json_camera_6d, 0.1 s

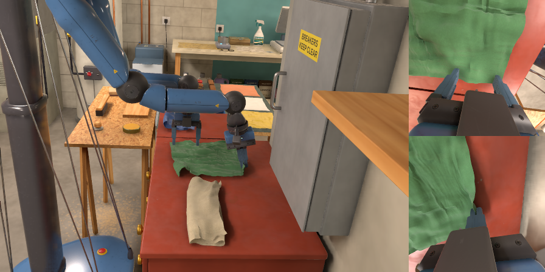R 135 93 1267, 18 89 41, 98 -19 -3, 2. L -72 20 1429, -6 91 40, -100 -4 -7, 80. Base. Camera 1530, 6 -91 -40
{"right": {"position": [0.135, 0.093, 1.267], "rotation": [-0.053, -0.407, 0.912, 0.982, -0.188, -0.027], "gripper": 0.002}, "left": {"position": [-0.072, 0.020, 1.429], "rotation": [0.047, 0.404, -0.913, -0.997, -0.038, -0.068], "gripper": 0.080}, "base": [0.000, 0.000, 0.000]}

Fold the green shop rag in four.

{"right": {"position": [0.135, 0.093, 1.266], "rotation": [-0.053, -0.407, 0.912, 0.982, -0.187, -0.027], "gripper": 0.000}, "left": {"position": [-0.067, 0.010, 1.425], "rotation": [0.046, 0.408, -0.912, -0.998, -0.026, -0.063], "gripper": 0.076}, "base": [0.000, 0.000, 0.000]}
